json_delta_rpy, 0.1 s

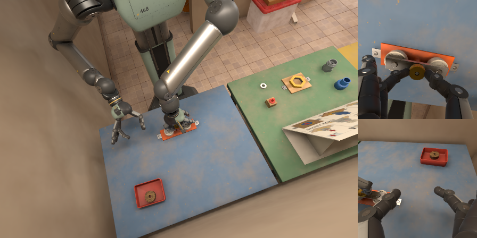R 423 -322 147, 82 6 -57, 8 -100 0, 62, tips 0 -41 145, 23 102 129, 0 39 146, -23 99 132. L 460 -136 71, 0 0 -100, -2 -100 0, 25, tips 0 22 145, 23 -84 143, 0 -21 147, -23 -78 145. Base. Camera 799 -196 903, -40 9 -91, 45 88 -11

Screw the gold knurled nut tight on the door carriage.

{"right": {"grip": 0.50}, "left": {"position": {"x": -0.3, "y": 0.0, "z": -0.3}, "rotation": {"roll": 0.0, "pitch": -0.4, "yaw": -12.0}, "grip": 0.08}}
